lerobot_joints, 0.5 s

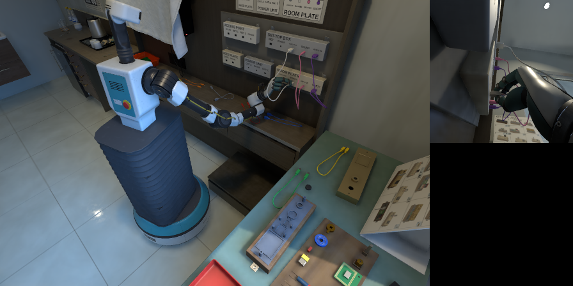R joints 30 32 50 -106 -83 129, 495 -616 1000, 18 -98 10, -26 6 96, 1, tips 15 38 123, 26 53 126, 6 54 125, -10 43 56, -22 41 51. Torso joints 268. Base. Camera -654 -842 1643, 62 39 -68, 48 -88 -7
{"j1.pos": 30.3, "j2.pos": 31.9, "j3.pos": 50.2, "j4.pos": -105.6, "j5.pos": -82.7, "j6.pos": 129.3, "grip.pos": 1, "thumb_x.pos": 14.9, "thumb_y.pos": 37.5, "thumb_z.pos": 123.5, "index_x.pos": 26.3, "index_y.pos": 53.5, "index_z.pos": 125.7, "middle_x.pos": 5.7, "middle_y.pos": 53.9, "middle_z.pos": 125.3, "ring_x.pos": -10.2, "ring_y.pos": 42.7, "ring_z.pos": 56.2, "little_x.pos": -21.8, "little_y.pos": 41.5, "little_z.pos": 51.0, "t1.pos": 267.6, "forward.pos": 0.0, "left.pos": 0.0, "turn_left.pos": 0.0}

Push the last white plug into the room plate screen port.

{"j1.pos": 31.9, "j2.pos": 31.4, "j3.pos": 47.9, "j4.pos": -106.3, "j5.pos": -82.1, "j6.pos": 130.5, "grip.pos": 0, "thumb_x.pos": 20.4, "thumb_y.pos": 73.0, "thumb_z.pos": 104.0, "index_x.pos": 18.6, "index_y.pos": 34.3, "index_z.pos": 116.4, "middle_x.pos": 4.6, "middle_y.pos": 34.1, "middle_z.pos": 114.4, "ring_x.pos": -10.5, "ring_y.pos": 42.2, "ring_z.pos": 56.0, "little_x.pos": -21.4, "little_y.pos": 41.5, "little_z.pos": 50.9, "t1.pos": 267.5, "forward.pos": 0.1, "left.pos": -0.1, "turn_left.pos": 0.0}
